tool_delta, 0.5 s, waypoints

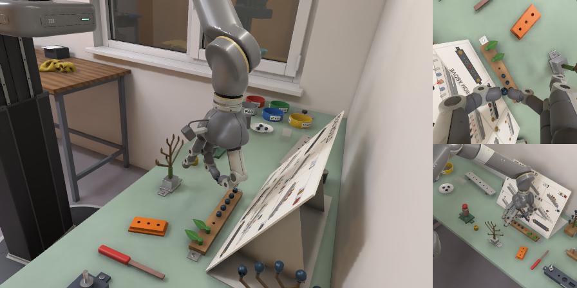R 41 373 540, 0 100 -2, -55 2 83, 9, tips 0 -18 158, 30 102 174, 0 14 160, -30 99 174. Camera 494, 4 46 89, 100 -9 0

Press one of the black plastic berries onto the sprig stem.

R495579422500501494491t500503499i500505496m500494498r500496501
